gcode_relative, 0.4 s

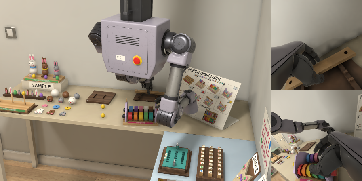R 280 -3 946, -31 86 -40, 89 41 20, 36, tips 15 21 124, 23 73 126, 5 72 125, -11 40 66, -27 38 59. L 666 222 833, 14 -14 -98, -96 -25 -10, 37, tips 15 -21 124, 23 -73 125, 5 -74 125, -11 -40 66, -27 -38 59. Base. Camera -1440 -724 1849, 82 41 -40, 45 -89 0

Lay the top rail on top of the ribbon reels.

T1 G91 G1 X0.0 Y0.0 Z0.0 A0.0 B0.0 C0.0 S36.2
T2 G91 G1 X0.0 Y0.0 Z0.0 A0.0 B0.0 C0.0 S23.4
T2 M100 (thumb) 0.0 -9.9 0.0
T2 M100 (index) -1.3 7.6 0.0
T2 M100 (middle) 0.0 7.7 0.0
